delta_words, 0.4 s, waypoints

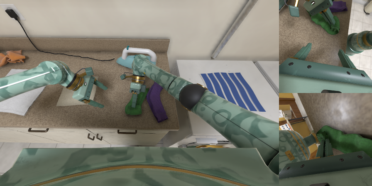R -28 527 255, -16 68 -71, 14 73 67, 4. L -177 463 268, 57 82 0, -1 1 -100, 89. Base. Head 0 58. Camera 1460, 0 85 53, 100 0 0

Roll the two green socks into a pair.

R down 2 away 4 tipaway 6 cw 1 tipright 1 open 15 L up 1 B500499500
